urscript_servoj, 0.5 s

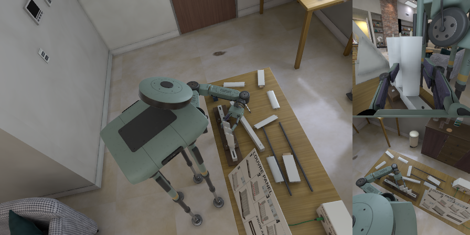R joints -63 81 100 124 14 98 94, 386 -87 940, -94 -34 0, -34 94 0, 58. Torso joints 614. Base. Camera -79 -699 2170, 18 59 -79, 77 -58 -26
servoj([-1.0915, 1.4147, 1.7535, 2.1592, 0.2375, 1.7041, 1.6358])
rq_move(132)
set_torso([0.614])
set_base([0.000, 0.000, 0.0000])

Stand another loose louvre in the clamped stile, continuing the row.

servoj([-1.0381, 1.4462, 1.7130, 2.0831, 0.2425, 1.7389, 1.6220])
